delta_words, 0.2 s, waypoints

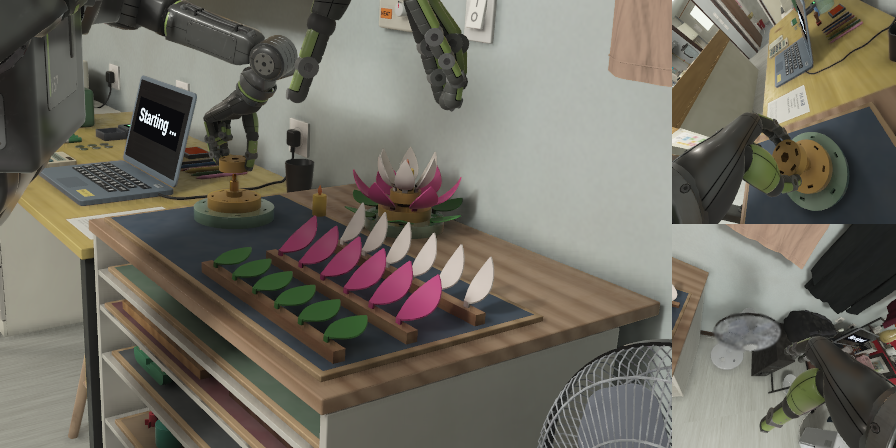R 32 107 712, 0 100 -1, 100 0 8, 96, tips 15 -12 123, 21 106 124, 4 106 125, -13 107 122, -28 104 102. L -172 376 1591, -1 100 0, 78 0 -62, 50, tips 15 -11 125, 24 -76 126, 6 -76 125, -11 -42 56, -22 -42 51. Base. Camera 493, 1 29 96, 100 -4 0

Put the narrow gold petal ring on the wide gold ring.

R right 0 tipaway 0 L left 1 down 7 away 1 close 14t503475496i498513498m500512496r501501500l501501500 B499500500
